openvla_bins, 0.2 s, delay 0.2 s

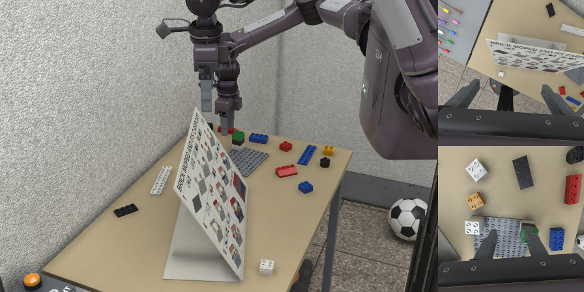R 29 -58 1767, 1 88 48, 36 -46 82, 49. L -25 -110 1142, 2 88 48, 1 -48 88, 110. Base. Camera 902, -1 -87 -48

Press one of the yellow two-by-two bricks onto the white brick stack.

107 143 119 127 106 115 113 128 128 128 128 128 128 255 128 128 128
